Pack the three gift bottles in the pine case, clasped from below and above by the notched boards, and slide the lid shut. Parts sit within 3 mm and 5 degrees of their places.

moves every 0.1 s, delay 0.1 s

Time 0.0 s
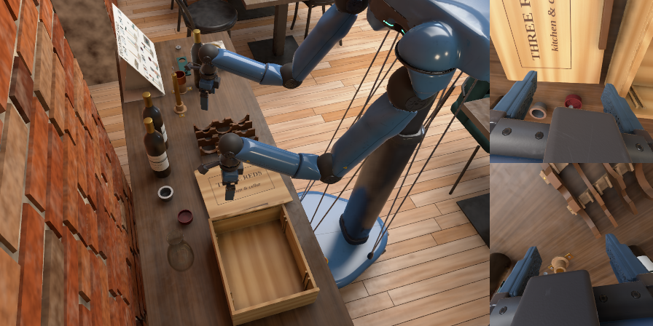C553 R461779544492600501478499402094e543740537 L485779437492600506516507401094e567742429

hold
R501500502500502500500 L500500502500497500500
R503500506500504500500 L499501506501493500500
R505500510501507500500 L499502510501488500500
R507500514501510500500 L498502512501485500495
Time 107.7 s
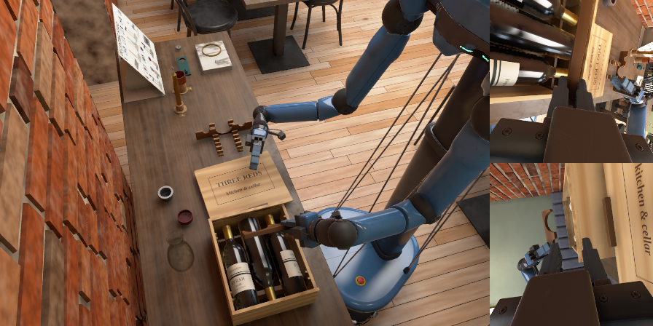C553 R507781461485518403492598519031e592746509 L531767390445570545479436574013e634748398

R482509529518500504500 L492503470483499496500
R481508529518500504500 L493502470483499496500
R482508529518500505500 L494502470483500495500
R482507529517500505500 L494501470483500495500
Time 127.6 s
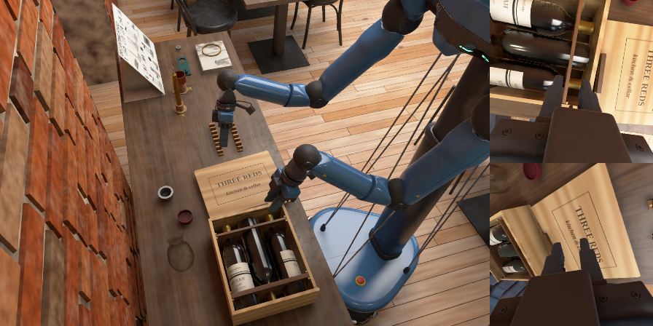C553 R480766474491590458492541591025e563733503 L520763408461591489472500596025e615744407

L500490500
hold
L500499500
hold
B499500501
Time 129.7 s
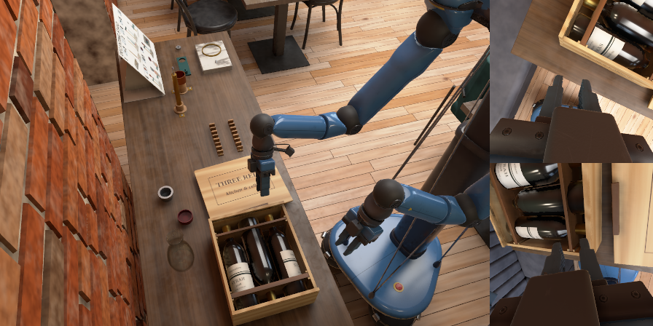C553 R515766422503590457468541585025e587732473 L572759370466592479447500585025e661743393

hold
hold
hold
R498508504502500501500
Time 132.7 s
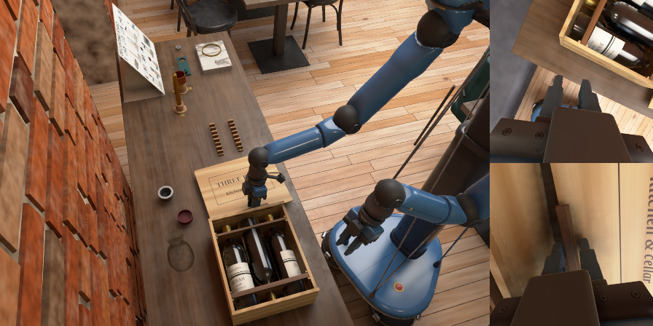C553 R507807431492597475466521592025e585731472 L572759370466592479447500585025e662743393

R498500507501501505500
R498500508501501506500
R497500507502501507500
R498500506503501509500
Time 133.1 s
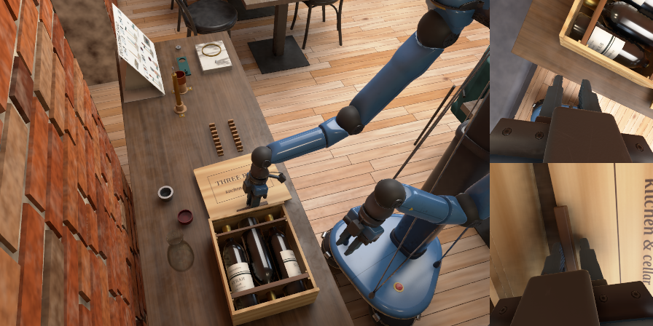C553 R506808434485596477465517592025e588733473 L572759370466592479447500585025e662743393

R498500506503501510500
R498500506504501509500
R498500505505501508500
R499501504505500507500
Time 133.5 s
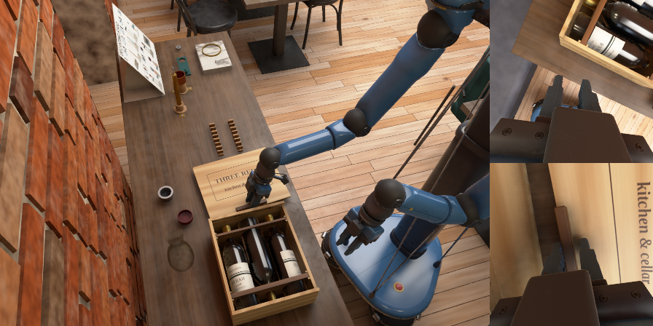C553 R505808436472594482465507593025e595737474 L572759370466592479447500585025e662743393

R499500503504500506500
hold
R500500501501500502500
hold
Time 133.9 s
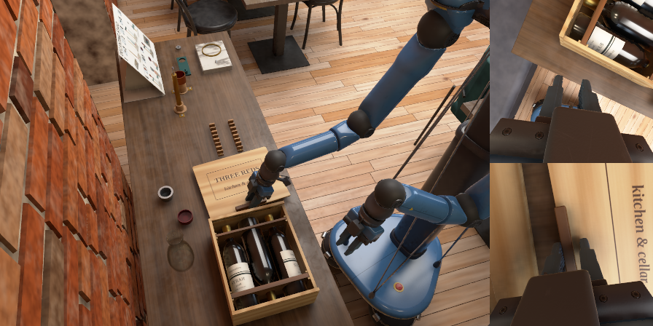C553 R505808437465593487465500594025e599739475 L572759370466592479447500585025e662743393

R500500500500500500475
R500500500
hold
hold
hold
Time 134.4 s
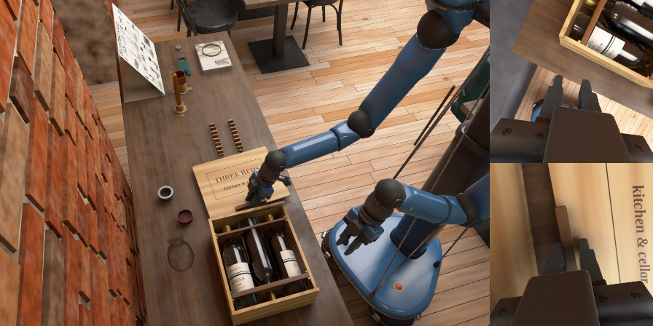C553 R505808437464593487465500594017e599739475 L572759370466592479447500585025e662743393

hold
R500498500
R501489501
R500479501
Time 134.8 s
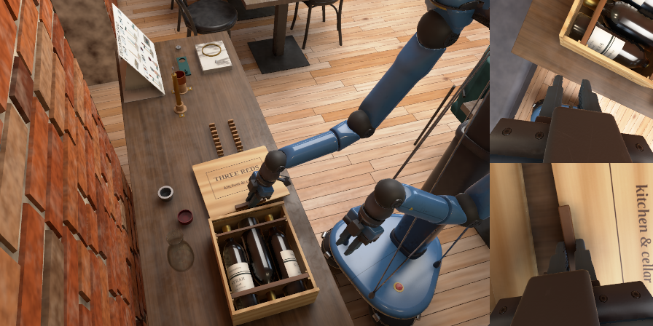C553 R505808437465593487465500594015e599739475 L572759370466592479447500585025e662743393

R500476500
R501478500
R501486500
hold
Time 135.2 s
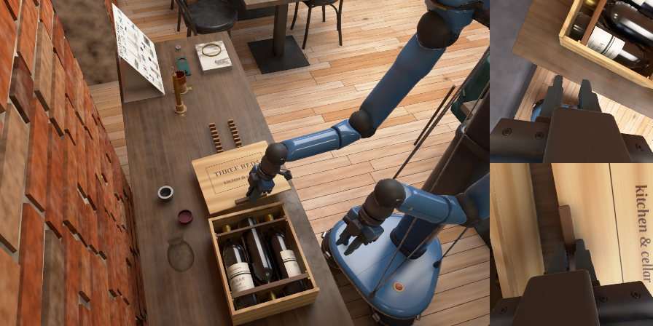C553 R505798437465593486465501594015e600740475 L572759370466592479447500585025e662743393

hold
hold
hold
hold
R502487501502499501500
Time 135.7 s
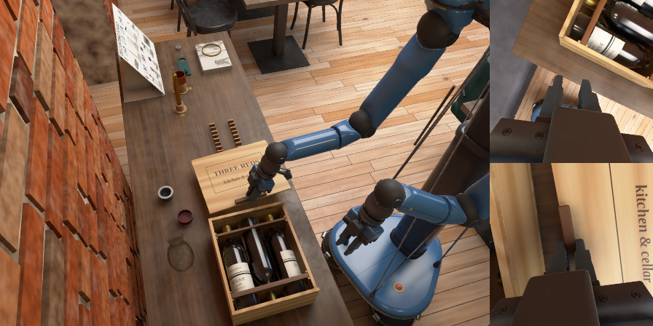C553 R505798437465593486465501594015e600740475 L572759370466592479447500585025e662743393

R506475502502498501500
R515467503502494502500
R524463503501490502500
R533465501501487502500
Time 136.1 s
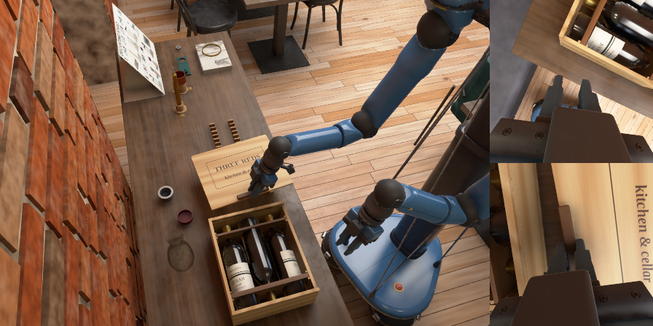C553 R508789438464592486461499592015e603742476 L572759370466592479447500585025e662743393

R540471498502485501500
R545480493502483500500
R546487489501482499500
R546494487501482499500
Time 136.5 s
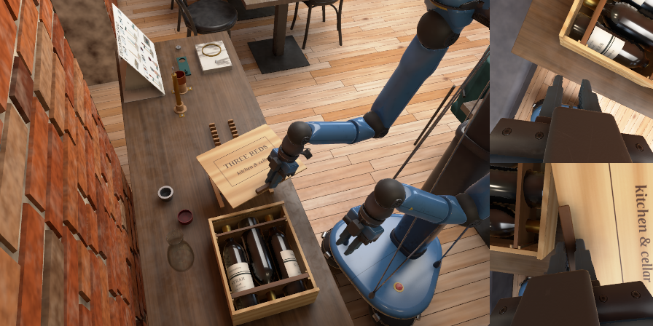C553 R525777437467592479442497581015e615746480 L572759370466592479447500585025e662743393

R546497485501482499500
R547499485501482499500
R547500486501482500500
R547500486501482500500
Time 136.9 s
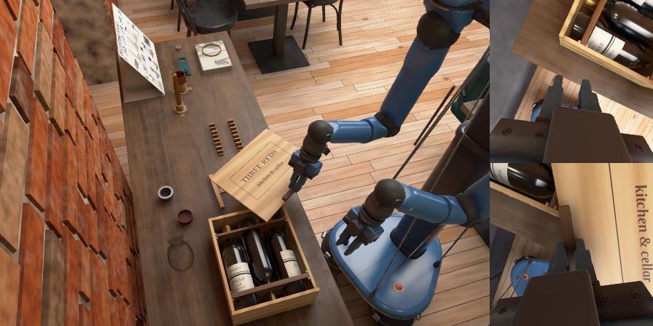C553 R545775431475593472422498562015e626748484 L572759370466592479447500585025e662743393

R546500487501482500500
R546501487500482500500
R546501487500482500500
R546501487500482500500
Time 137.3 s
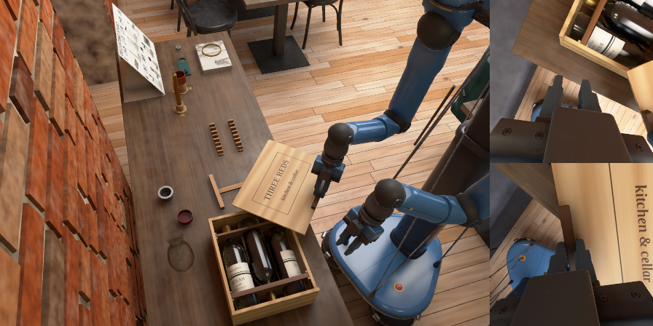C553 R565776426484593467408498539015e636749489 L572759370466592479447500585025e662743393

R546501488500483500500
R545501489500483500500
R545502490500482500500
R544502490500482500500
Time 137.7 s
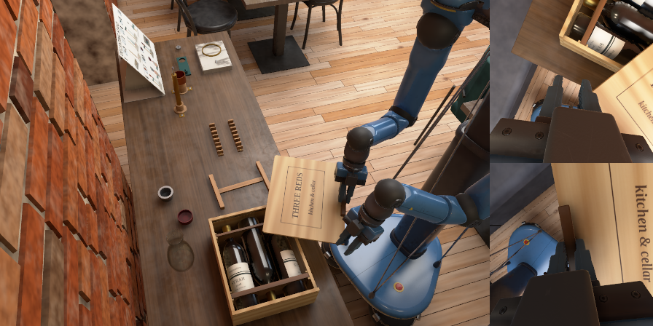C553 R585776421494593464401498513015e642748496 L572759370466592479447500585025e662743393

R544502490500482500500
R544503490500482500500
R541504490499483499500
R535506490499484499500
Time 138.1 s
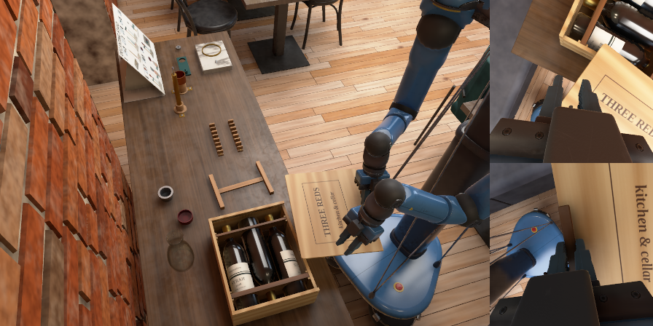C553 R605778416504593464401499485015e644748501 L572759370466592479447500585025e662743393

R527508490499486499500
R508509491499491500500
R490510492500496500500
R483510493
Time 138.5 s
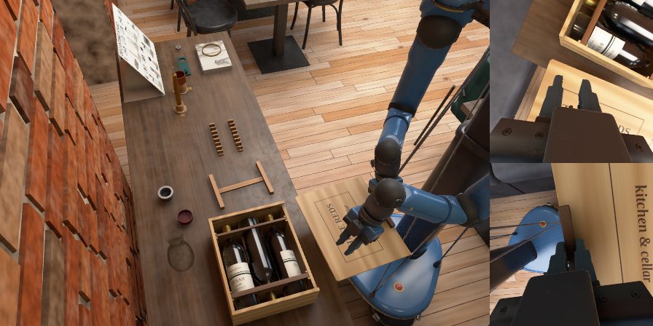C553 R616781412513593465406501466015e642748502 L572759370466592479447500585025e662743393

R484508495
R491504498
R497500500499500502500
R500498500
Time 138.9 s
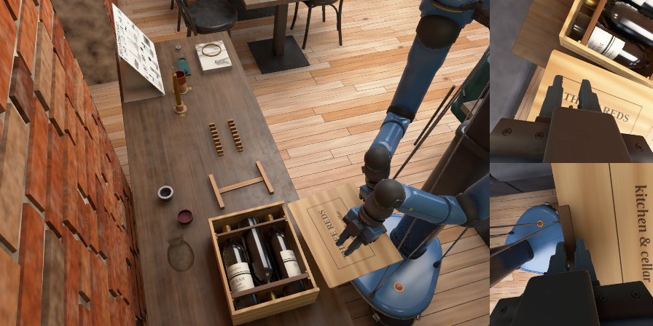C553 R610785410515593466406502465015e641748498 L572759370466592479447500585025e662743393

hold
R500499500499500501500
R499499499498500501500
R498498498497500501500
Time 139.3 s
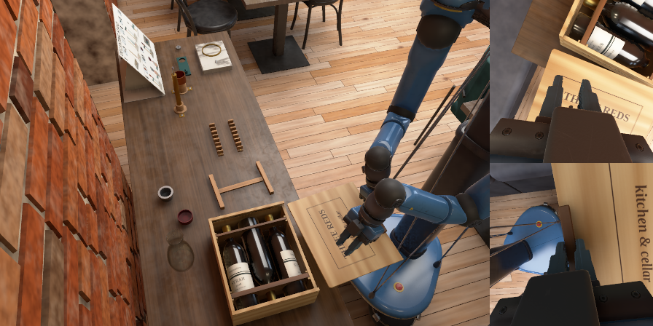C553 R610785410514593465406501465015e641748498 L572759370466592479447500585025e662743393

R497498498
R496499499
R495500499
R495500498
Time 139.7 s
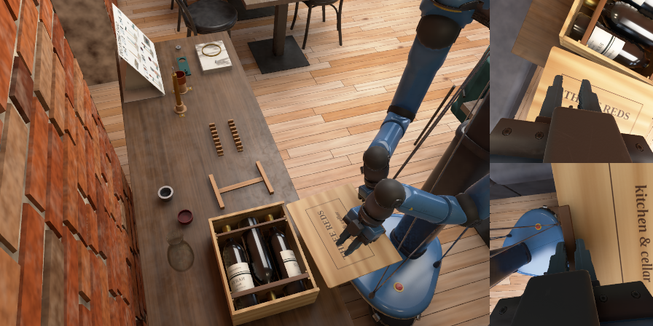C553 R608785409514592463406500465015e641748498 L572759370466592479447500585025e662743393

R495501498
R496503500
R497503501
R497503502
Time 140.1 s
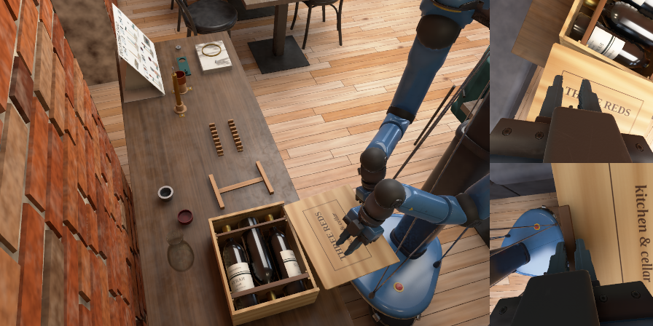C553 R606786409514592463407500464015e640748496 L572759370466592479447500585025e662743393

R497502503
R498500504
R498500504
R497500502500501500500
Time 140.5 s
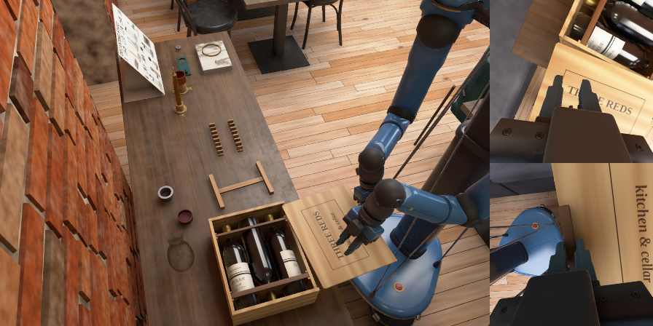C553 R605787410513592463407499464015e641748497 L572759370466592479447500585025e662743393

R497501499501501500500
R497501497501502500500
R497500496
R497500496500502500500
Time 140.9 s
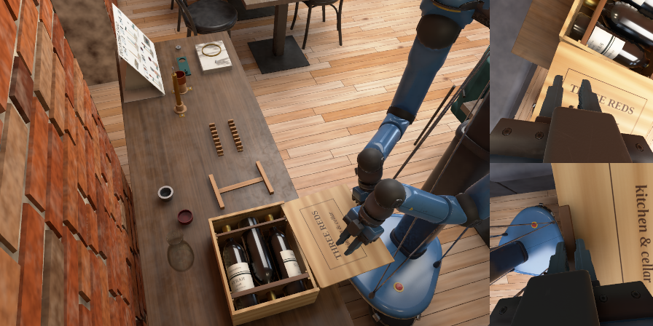C553 R604788410513592464406500466015e640748496 L572759370466592479447500585025e662743393

R496500495500502500500
R496499495500502500500
R496499495500502500500
R496499496
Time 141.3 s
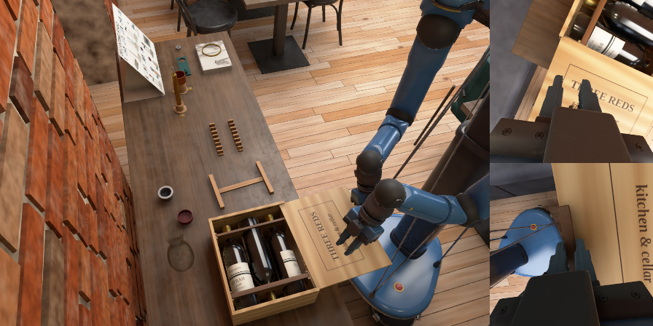C553 R602788407512592464405500468015e639749494 L572759370466592479447500585025e662743393

R496499496500501501500
R496499496499501501500
R496499496499501501500
R496499496499501501500
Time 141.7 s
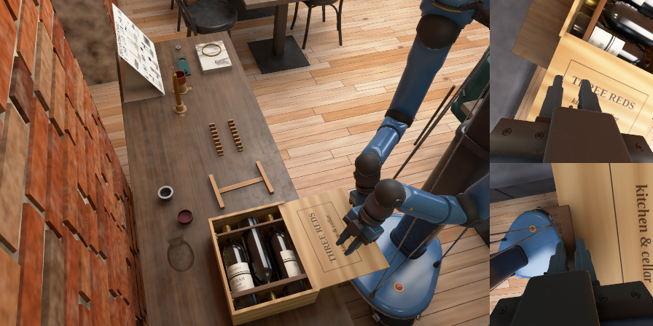C553 R601788406511592463405500470015e638749492 L572759370466592479447500585025e662743393

R496499496499501502500
R496499497
R498499498500501501500
hold
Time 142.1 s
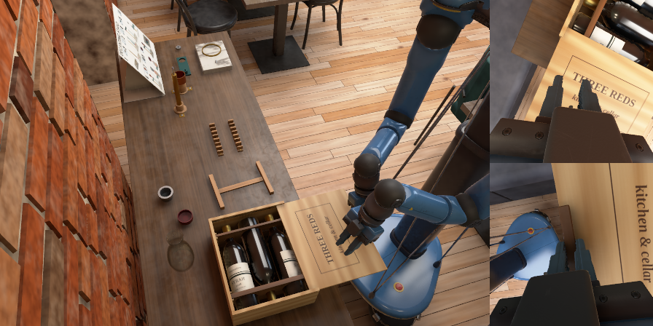C553 R599788404510592463404499471015e637749491 L572759370466592479447500585025e662743393

R500499500499500501500
hold
hold
R491498498
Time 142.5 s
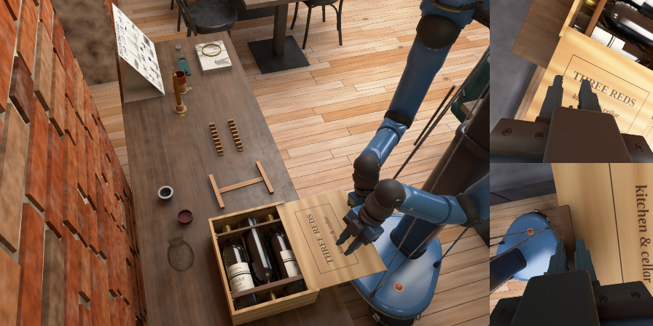C553 R599788404510592463404499472015e637749491 L572759370466592479447500585025e662743393

R482498495
R474498492
R470499491
R465499490
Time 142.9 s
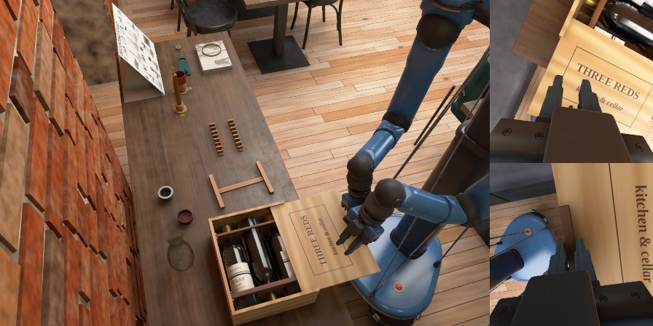C553 R592788402510592463404499472015e633749486 L572759370466592479447500585025e662743393

R461499489
R459499489
R458499489
R458498488
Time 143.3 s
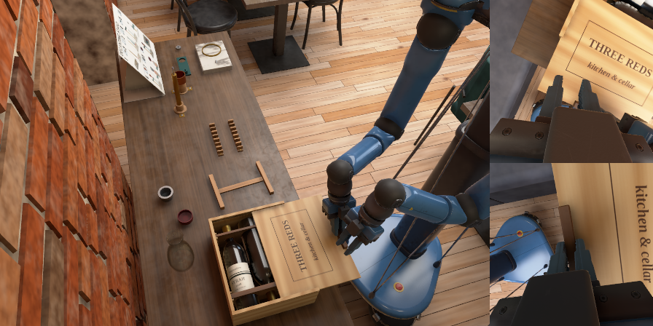C553 R575788397510592463404499472015e623747476 L572759370466592479447500585025e662743393

R459498488
R461499489
R463499490
R470498492
